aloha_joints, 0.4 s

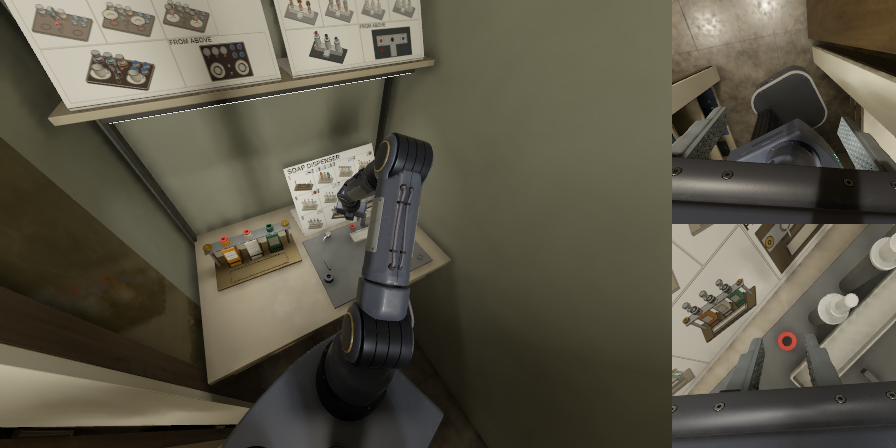R joints 43 36 4 94 -62 26 70, 436 -573 86, 19 -35 -92, -87 -49 0, 39. L joints 6 -33 -12 112 -26 94 35, 169 384 390, 0 0 -100, 82 -57 0, 110. Torso joints 587. Base. Head -45 48. Camera 26 -57 778, 47 -47 -75, -71 -70 0
[0.101, -0.582, -0.212, 1.951, -0.449, 1.649, 0.618, 1.00, 0.757, 0.622, 0.069, 1.639, -1.089, 0.462, 1.214, 0.35, 0.587, 0.000, 0.000, 0.000, -0.793, 0.844]

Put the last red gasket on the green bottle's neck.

[0.101, -0.582, -0.212, 1.953, -0.450, 1.647, 0.619, 1.00, 0.752, 0.651, 0.043, 1.633, -1.127, 0.432, 1.253, 0.35, 0.587, 0.000, 0.000, 0.000, -0.792, 0.843]
